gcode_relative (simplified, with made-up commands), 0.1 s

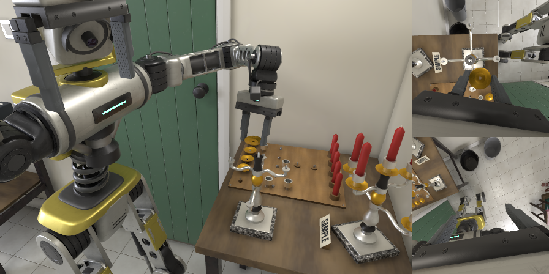R 286 -188 532, 0 0 -100, 0 -100 0, 110. L 367 220 255, -3 -24 -97, -99 12 0, 47. Base. Camera 571 -433 648, -41 77 -50, 89 45 -3

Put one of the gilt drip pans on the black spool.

T2 G91 G1 X2.3 Y-3.1 Z1.5 A0.0 B0.0 C0.0 S40.6
